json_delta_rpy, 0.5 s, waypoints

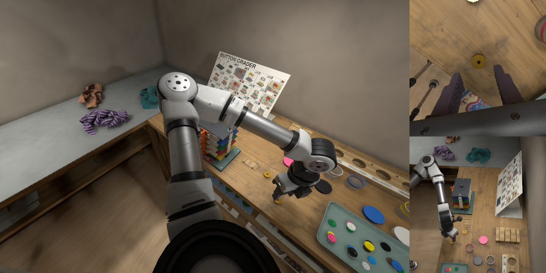R 511 -212 68, 0 1 -100, 40 -92 -1, 46. Base. Head 10 47. Camera 249 13 594, 67 11 -73, 17 -99 0

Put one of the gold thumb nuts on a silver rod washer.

{"arm": {"position": {"x": 1.7, "y": -1.1, "z": -53.7}, "rotation": {"roll": -0.2, "pitch": -0.1, "yaw": 1.5}}, "head": {"pan": 0.2, "tilt": -0.1}}
